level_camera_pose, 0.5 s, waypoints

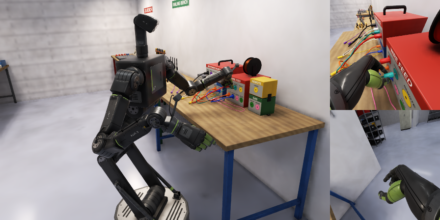R 148 436 829, 64 61 47, 58 1 -81, 19, tips 14 23 124, 15 71 125, 6 44 74, -10 40 66, -22 39 59. L 506 511 1858, 52 82 22, 37 1 -93, 3, tips 14 -35 125, 15 -61 126, 7 -45 63, -10 -43 55, -22 -42 51. Base. Camera 1457, -2 34 94, 100 5 0
R537609457564561547558501419019t500500500i500500500m500500500r500500500l500500500 L626628714552582522537501407003t500500500i500500500m500500500r500500500l500500500 B500500500

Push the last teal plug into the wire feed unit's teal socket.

L629627714553582522537501407000t505473489i505527488
